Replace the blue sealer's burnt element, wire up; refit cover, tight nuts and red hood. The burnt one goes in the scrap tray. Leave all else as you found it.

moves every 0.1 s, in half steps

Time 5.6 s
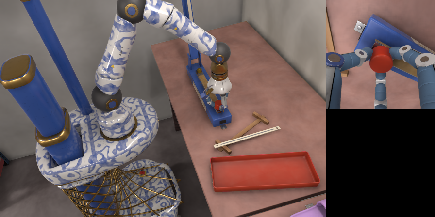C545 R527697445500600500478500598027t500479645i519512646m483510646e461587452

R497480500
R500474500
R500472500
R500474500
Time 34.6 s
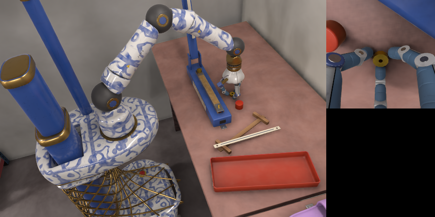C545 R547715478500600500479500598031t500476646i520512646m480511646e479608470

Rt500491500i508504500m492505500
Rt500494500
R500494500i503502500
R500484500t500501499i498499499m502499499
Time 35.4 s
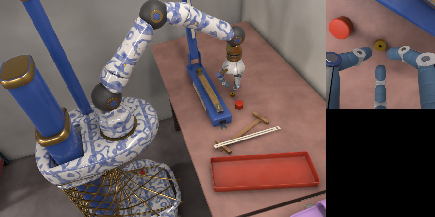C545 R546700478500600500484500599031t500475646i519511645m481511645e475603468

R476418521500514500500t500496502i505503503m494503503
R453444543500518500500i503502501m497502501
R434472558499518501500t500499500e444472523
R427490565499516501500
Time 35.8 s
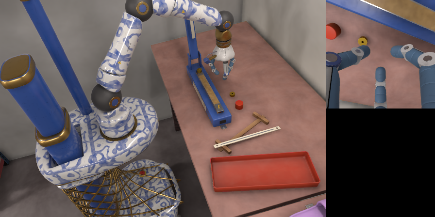C545 R535690488500600500496500600038t500473647i523513646m477513646e464595470

R425498567500516500500
R425500567501516501500
R427500565500514503500
R431500561499512501500
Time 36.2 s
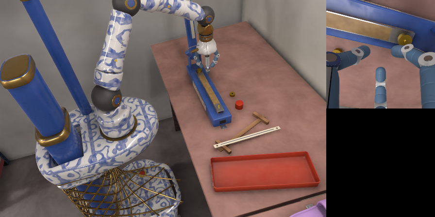C545 R520690502500600500507500600038t500473646i523514646m477514646e453591473

R443502550500510500500
R463506533501508501500
R481508515501506501500
R494506506
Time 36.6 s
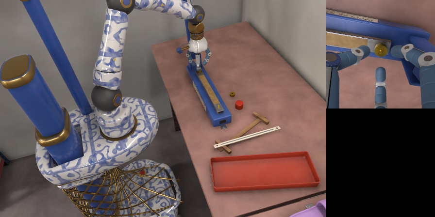C545 R513691508500600500513500599038t500473646i523514646m477514646e449590475

hold
R500500500
hold
R500502500t500501500i498499500m502499500
R501510499t500505499i494496498m506496498
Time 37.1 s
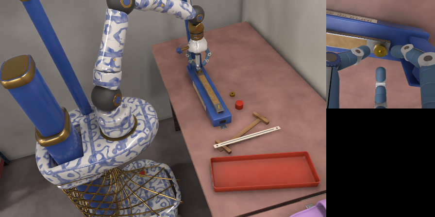C545 R513692508500600500513500599036t500474646i522513646m478513646e449590475

R501520499t500501500i499499500m501499500
R500528500m499501501e504512516
R500530500i503502501
R500526500
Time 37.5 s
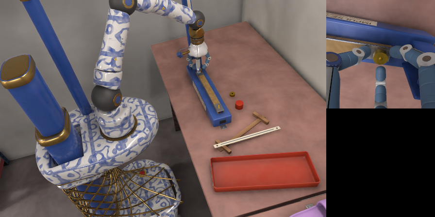C545 R513698508500600500513500599035t500474646i522513646m478513647e450593478

R501516501m499500500
hold
hold
R500500500t500504500i496498500m505497500
R500498500
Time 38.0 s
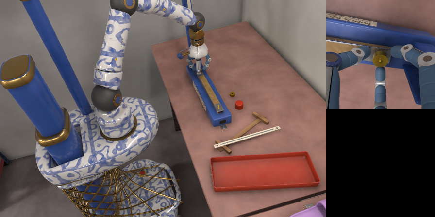C545 R513699508500600500513500599034t500475646i522513647m478512647e450593478

R500496500t500504500i496497500
R500498500500496500500t500504501i500499500m505497500
R501498499500480500500t500504501i501500500m505497500
R500500500500464500500t500505500m505497500
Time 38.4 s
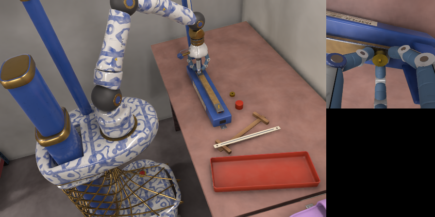C545 R513699508500600500507500600025t500480647i520511647m484509647e451593478

R500500500500456500500t500502499i498500500m502499499
R500500500500454500500t500507496i490495496m510495494
R499500501500454500500t500512494i483491492m518491490
R499498501500454500500t500517491i480488488m523488485
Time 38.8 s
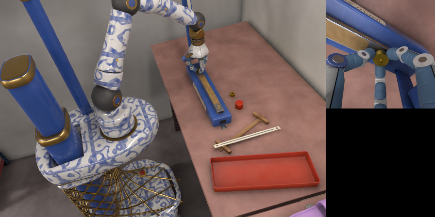C545 R513699508500600500473500596019t500482646i516509645m485508646e452592476

R499498499500456500500t500514493i485491491m520490488
R499498499500458500500t500516492i483490490m522488487
R499498499500474500500t500518491i480489488m524487484
R500498500500490500500t500520489i478488486m526486482
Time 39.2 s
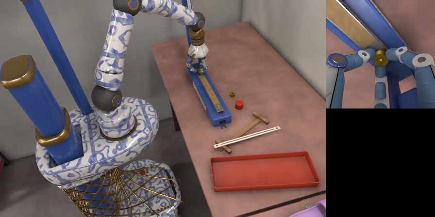C545 R513699508500600500448500585018t500483646i515509645m485508646e454592474

hold
Rt500517491i481489488m523487485
Rt500513494i485491492m519489489
hold
R497496500
Rt500514493
Rt500515492i484491490m520489487
Rt500517491i482490489m523488485
Rt500519490i479488487m525486483
Rt500520489i478488486m526485482
Rt500510495i489494494m514492492
Rt500499500i500500501m501500500
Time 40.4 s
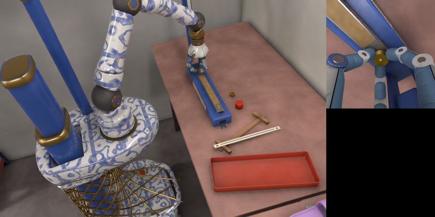C545 R513699508500600500447500585019t500482646i515509645m485508646e454592474

Ri501500500m499501500
Rt500499500i501501500m499501500
Rt500499499i502501499m499501499
R500498500t500498499i502502499m499501499
Rt500491500i508505501m491506500
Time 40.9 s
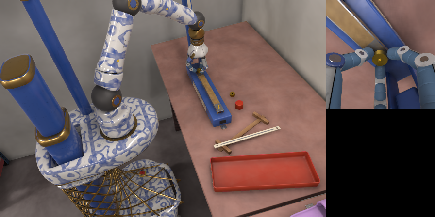C545 R513698508500600500447500585026t500479646i518510645m482509646e454592474

Rt500491500i508505501
hold
hold
Rt500499501
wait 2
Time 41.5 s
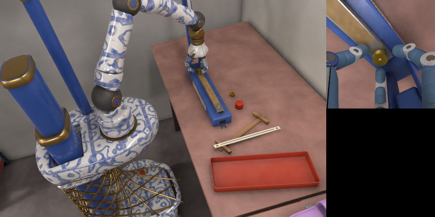C545 R513698508500600500447500585044t500470647i525515646m474515647e454592474

hold
R500500500500520500500
R500500500500558500500e488504517
R509500497500564500500
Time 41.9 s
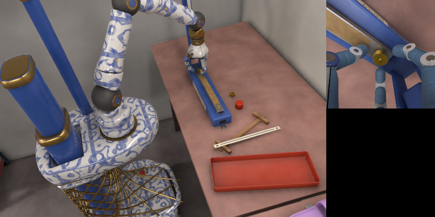C545 R513698508500600500471500596044t500470647i525515646m474515647e453592475

R523500492500534500500
R527498482
R517498475
R515500475500500500500
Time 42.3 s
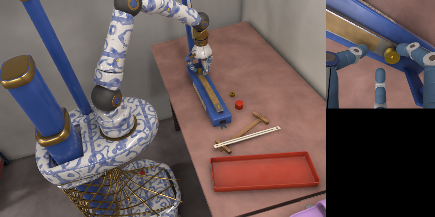C545 R517698505500600500479500598048t500470647i530519647m474515647e454593475

R522500476i496495500
R531500486i493495499
R534500501i490496499
R528502515i490498498
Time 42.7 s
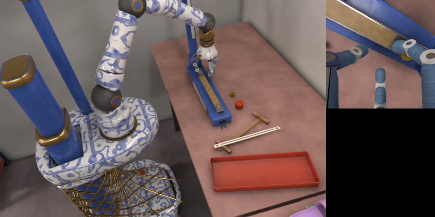C545 R523698502499600500479500598045t500470647i529510647m474515647e458595475

R518500524i491500498
R505500531i495503499
R491500531i498506501
R478502524i501508502
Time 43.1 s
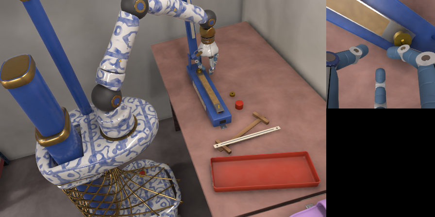C545 R523698508499600500479500598038t500470647i518510644m474515647e459597477

R471502514i504509503
R469502499i507508503
R472500485i509505503
R482500476i508504502
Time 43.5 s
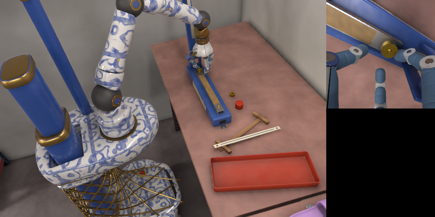C545 R517698508500600500479500598045t500470647i521522647m474515647e455594476

R492500469i510498501e490490493
R508500470i507494501
R520500475i503491500
R530500485i497492499
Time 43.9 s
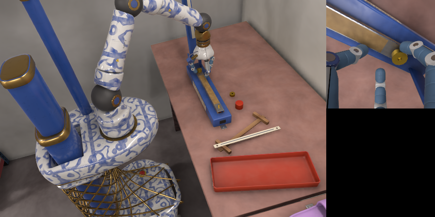C545 R519698502499600500479500598052t500470647i536520649m474515647e455593475

R534500498i493491498
R531502512i489494498
R522500526i489495498
R509500533i487502498
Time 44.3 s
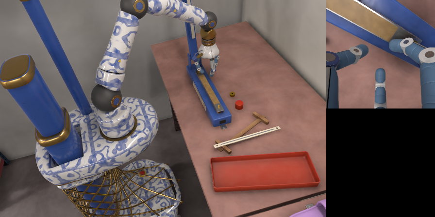C545 R524698505499600500479500598043t500470647i528504645m474515647e459596476

R494500534i491507499
R478502526i496511501
R470502515i503509503
R467502501i507509504
